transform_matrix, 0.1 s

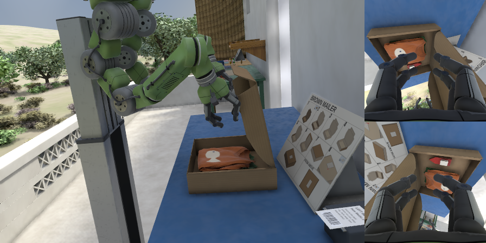R 403 -235 273, 31 34 -89, -94 0 -33, 34, tips 19 -25 146, 18 25 146, -18 25 147, -18 -26 147. L 405 150 273, 32 -34 -88, 94 0 34, 34, tips 19 24 146, 18 -25 147, -18 -25 147, -18 25 146. Base. Camera 397 -1215 544, -14 95 -26, 99 11 -12
right matrix: 0.113 -0.943 0.313 0.403 -0.939 0.001 0.343 -0.235 -0.324 -0.333 -0.886 0.273; gripper: 0.034; thumb: 0.019 -0.025 0.146; index: 0.018 0.025 0.146; middle: -0.018 0.025 0.147; ring: -0.018 -0.026 0.147
left matrix: 0.111 0.942 0.316 0.405 0.939 0.004 -0.344 0.150 -0.325 0.335 -0.884 0.273; gripper: 0.034; thumb: 0.019 0.024 0.146; index: 0.018 -0.025 0.147; middle: -0.018 -0.025 0.147; ring: -0.018 0.025 0.146
base: 0.000 0.000 0.000

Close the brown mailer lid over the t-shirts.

right matrix: 0.120 -0.935 0.334 0.416 -0.940 0.001 0.340 -0.235 -0.319 -0.355 -0.879 0.281; thumb: 0.019 -0.024 0.146; ring: -0.018 -0.025 0.146
left matrix: 0.119 0.933 0.338 0.417 0.941 0.003 -0.339 0.150 -0.318 0.359 -0.878 0.281; index: 0.018 -0.025 0.146; ring: -0.018 0.024 0.147
